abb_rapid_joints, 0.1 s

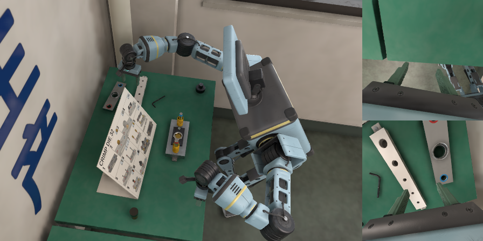R joints 134 40 -97 56 -83 95 -45, 649 -385 931, 0 0 -100, 88 -48 0, 70. L joints 152 69 -102 119 -73 100 24, 422 338 976, -1 1 -100, -45 -89 -1, 70. Torso joints 327. Base. Camera 679 842 2260, -16 -57 -81, -98 18 6
T_ROB_R: MoveAbsJ [133.8,39.7,-97.5,56.5,-82.8,94.9,-44.7], vmax, fine, tool0;
T_ROB_R: g_MoveTo 70.2;
T_ROB_L: MoveAbsJ [152.2,68.8,-101.7,119.1,-72.9,99.5,23.7], vmax, fine, tool0;
T_ROB_L: g_MoveTo 69.8;
Set_torso [326.9];
Set_base [0.0,0.0,0.0];

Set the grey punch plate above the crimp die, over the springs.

T_ROB_R: MoveAbsJ [133.6,39.3,-97.3,54.9,-83.0,94.7,-48.0], vmax, fine, tool0;
Set_base [0.0,0.1,0.0];
